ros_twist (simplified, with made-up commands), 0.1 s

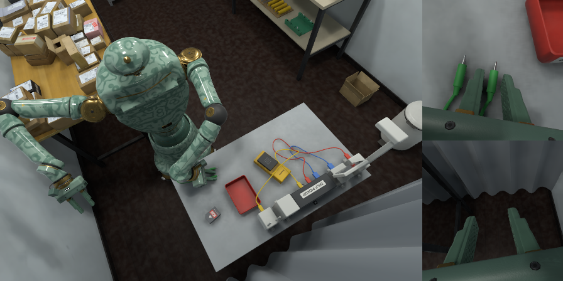R 445 -443 179, 74 9 -67, 13 -99 0, 40. L 541 87 16, 19 63 -76, 95 -31 -1, 23. Base. Camera 886 27 1104, -43 12 -90, 47 88 -11

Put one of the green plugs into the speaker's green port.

right_twist: {linear: {x: 0.000, y: 0.000, z: 0.000}, angular: {x: 0.00, y: 0.00, z: 0.00}}
right_gripper: {position: 0.040}
left_twist: {linear: {x: -0.004, y: -0.012, z: 0.005}, angular: {x: 0.06, y: 0.05, z: 0.01}}
left_gripper: {position: 0.010}
cmd_vel: {linear: {x: 0.000, y: 0.000}, angular: {z: 0.00}}
